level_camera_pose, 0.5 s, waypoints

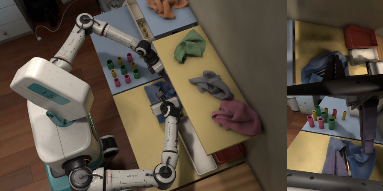R -52 1451 750, -28 69 67, 93 1 38, 4. L 26 1411 803, 50 79 -36, 30 -55 -78, 4. Base. Camera 1515, -8 88 47, 100 9 0
R487863437472569567593501538004 L506853451550579464530445422004 B500500500

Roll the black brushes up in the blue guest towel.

R485861437472567569593500537000 L500845448550579465530446422000
